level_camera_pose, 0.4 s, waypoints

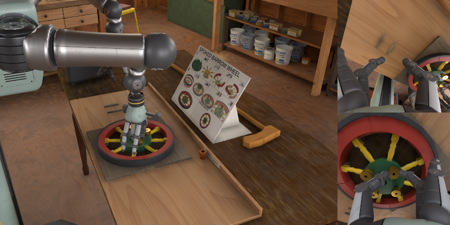R -114 749 1122, 2 100 -1, -40 0 -91, 19, tips 0 -19 144, 23 86 142, 0 18 146, -23 81 144. L -226 662 1455, 0 100 -1, 81 0 -59, 40, tips 0 29 145, 23 -103 129, 0 -28 146, -23 -103 129. Base. Camera 1587, 0 49 87, 100 0 0
R471687531502600499460500409019t500500500i500500500m500500500r500500500 L444666614500600499581500441040t500500500i500500500m500500500r500500500 B500500500

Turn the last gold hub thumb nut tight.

R470687531502600499448501415005t500523489i500503497m500462479 L443666614500600499581500441040
